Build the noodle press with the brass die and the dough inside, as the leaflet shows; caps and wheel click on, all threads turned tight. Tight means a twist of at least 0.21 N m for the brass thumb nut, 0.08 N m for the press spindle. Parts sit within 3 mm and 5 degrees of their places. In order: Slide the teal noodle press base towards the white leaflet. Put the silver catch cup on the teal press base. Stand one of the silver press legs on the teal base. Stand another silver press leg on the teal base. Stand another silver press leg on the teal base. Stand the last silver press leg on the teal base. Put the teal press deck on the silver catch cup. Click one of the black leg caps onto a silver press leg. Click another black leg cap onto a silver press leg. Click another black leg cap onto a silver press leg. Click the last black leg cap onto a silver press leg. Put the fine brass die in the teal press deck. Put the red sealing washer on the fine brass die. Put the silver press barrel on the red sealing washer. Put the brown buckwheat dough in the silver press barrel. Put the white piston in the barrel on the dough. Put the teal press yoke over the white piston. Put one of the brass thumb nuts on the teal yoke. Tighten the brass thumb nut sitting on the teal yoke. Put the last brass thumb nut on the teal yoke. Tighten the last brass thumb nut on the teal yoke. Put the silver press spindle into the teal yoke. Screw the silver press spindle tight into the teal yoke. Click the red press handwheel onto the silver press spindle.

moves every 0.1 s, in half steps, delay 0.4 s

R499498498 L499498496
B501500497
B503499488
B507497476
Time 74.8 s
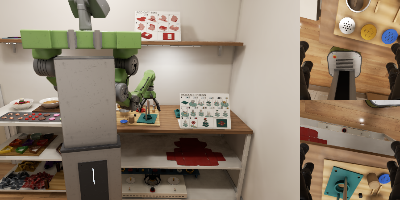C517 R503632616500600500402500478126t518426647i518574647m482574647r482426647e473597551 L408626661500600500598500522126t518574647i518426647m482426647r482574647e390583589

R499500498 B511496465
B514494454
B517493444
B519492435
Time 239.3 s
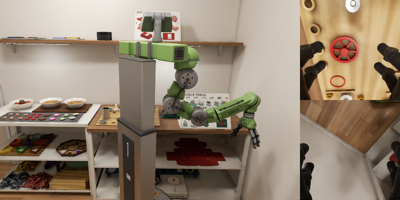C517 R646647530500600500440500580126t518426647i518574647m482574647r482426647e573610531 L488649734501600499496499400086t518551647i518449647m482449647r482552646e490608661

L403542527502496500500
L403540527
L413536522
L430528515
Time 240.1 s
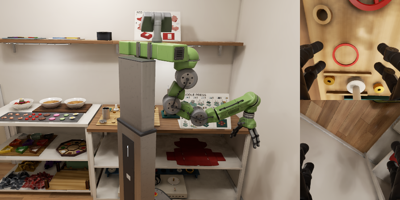C517 R646647531500600500440500580126t518426647i518574647m482574647r482426647e573610531 L448667745501600499502499400086t518551647i518449647m482449647r482552646e471602673

hold
L500518500t500498500i500502499m500503500r500496500
L500538500t500492500i500507499m500509500r500491500
L500546498t500489500i500511500m500512500r500487500
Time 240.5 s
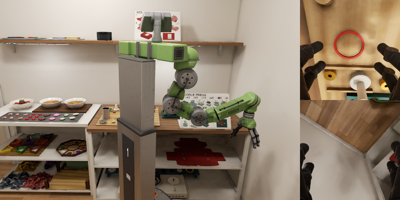C517 R646647530500600500440500580126t518426647i518574647m482574647r482426647e573610531 L444669746500600500501500400086t518551647i518449647m482449647r482552646e470601674

L500540498t500490500i500513500m500512500r500487500
L500522498t500493500i500512500m500512500r500488500
Lt500496500i500512500m500512500r500488500
Lt500492500i500512500m500512500r500488500
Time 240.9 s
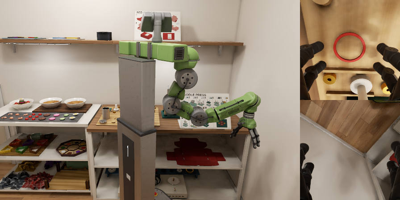C517 R646647530500600500440500580126t518426647i518574647m482574647r482426647e573610531 L444674747500600500501500400078t518547647i518453646m482454647r482546646e470601675

L500506496500500500500t500488500i500512500m500512500r500488500
Lt500488500i500503500m500506500r500497500
Lt500499500i500503500m500502500r500497500
Lt500497499i500509498m500508498r500493499
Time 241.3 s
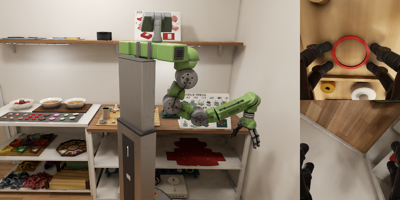C517 R646647530500600500440500580126t518426647i518574647m482574647r482426647e573610531 L444677747500600500501500400055t518538647i518467646m482467647r482534646e470601676

L500502496t500496498i500511497m500510497r500491498
L500480496t500493498i500512497m500511497r500490498
L505454494i500510498m500509498r500490498
L517432494500502500500t500495499i500511498m500509498r500488497
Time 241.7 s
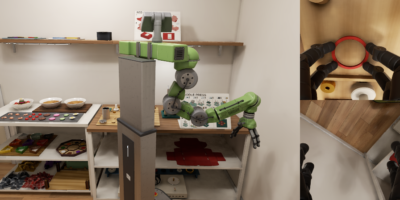C517 R646647530500600500440500580126t518426647i518574647m482574647r482426647e573610531 L444677747500600501501501400048t518533647i518469647m482471647r482531647e470601675

L535428489500504500500t500493499i500512498m500510498r500487497
L564432486500506500500i500513497m500512497r500485497
L586436484500508500500t500492498i500514496r500485496
L598440484498510500500
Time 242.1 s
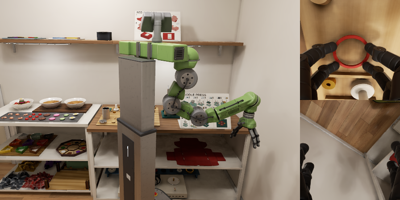C517 R646647531500600500440500580126t518426647i518574647m482574647r482426647e573610531 L445672747500600500501500400043t518530646i518471646m482474646r482530647e471603673

L602440486498510500500
L601438490498510500500
L601438490498510498500
L601438490498510498500
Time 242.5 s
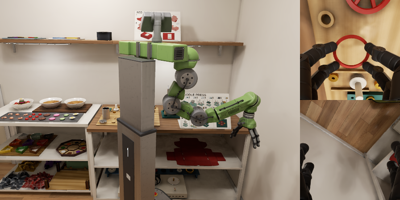C517 R646647530500600500440500580126t518426647i518574647m482574647r482426647e573610531 L459658744499600501496501400042t518530646i518472647m482474646r482530647e479605669

L601438490498510498500
L601438492498510500500
L601438492500510500500
L601438492500508500500
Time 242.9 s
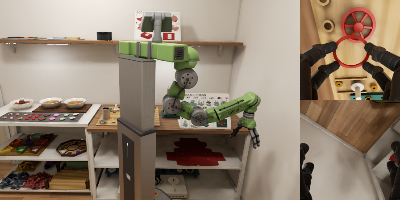C517 R646647531500600500440500580126t518426647i518574647m482574647r482426647e573610531 L480646743500600501489501401042t518530646i518472647m482474646r482530647e489603668

L599438490498508498500
L599438490498510498500
L598438490500510498500
L598438488500510500500
